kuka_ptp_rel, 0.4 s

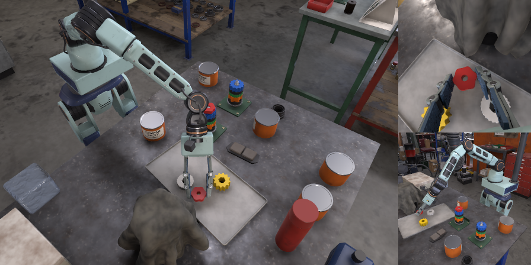R joints 15 57 32 77 -81 50 -81, 749 -75 57, 44 -42 -79, -70 -72 -1, 48. Torso joints 435. Base. Camera 1063 -385 851, -46 46 -76, 71 70 -1

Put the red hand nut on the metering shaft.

PTP_REL {A1 1.30, A2 -9.96, A3 4.93, A4 12.22, A5 -0.49, A6 -2.48, A7 -2.72}
GRIP(39.4)
